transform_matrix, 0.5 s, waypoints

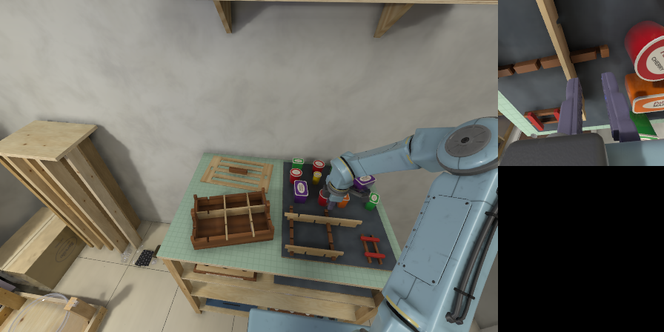R 539 -39 96, 0 0 -100, 100 0 0, 20. Camera 22 196 739, 73 10 -68, 13 -99 0
matrix: -0.002 1.000 -0.004 0.539 1.000 0.002 0.004 -0.039 0.004 -0.004 -1.000 0.096; gripper: 0.020

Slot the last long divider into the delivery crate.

matrix: 0.006 1.000 -0.003 0.511 1.000 -0.006 0.003 -0.019 0.003 -0.003 -1.000 0.056
